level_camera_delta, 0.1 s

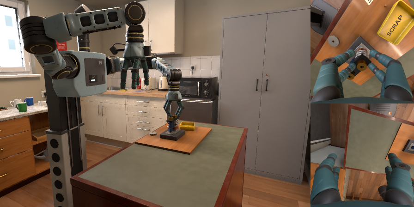R -67 53 701, 0 100 0, 27 0 96, 112, tips 19 -66 131, 19 66 131, -19 66 131, -19 -66 131. L 101 263 1130, -1 100 0, 97 0 23, 32, tips 19 24 131, 19 -24 131, -19 -23 131, -19 23 131. Base. Camera 1253, 0 18 98, 100 1 0

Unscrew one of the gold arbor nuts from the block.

R500500500 L511501499499571499499t500500500i500500500m500500500r500501500 B500500500
